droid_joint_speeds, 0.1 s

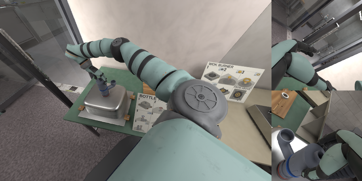R joints 93 31 -102 46 -116 141 -46, 519 -212 280, 1 -1 -100, -94 -34 -1, 52, tips 12 7 104, 17 71 106, 4 72 105. L joints 15 33 -6 131 47 -54 131, 480 150 432, 43 -90 10, -88 -39 27, 81, tips 13 10 103, 18 -89 104, 3 -89 105. Torso joints 325. Base. Head -46 49. Camera 73 -55 709, 42 -47 -78, -72 -70 4

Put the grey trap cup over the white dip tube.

[-0.49, 0.21, 1.21, -0.27, -0.16, 0.14, 1.73, 0.54, 0.015, 0.001, 0.001, 0.000, 0.000, 0.000, 0.000, 0.000, 0.000, 0.02, 0.00, 0.01, 0.01, 0.01, -0.02, 0.02, 0.00, 0.000, 0.000, 0.000, 0.000, 0.000, 0.000, 0.000, 0.000, 0.000, -0.006, 0.000, 0.000, 0.00, 0.00, 0.00]
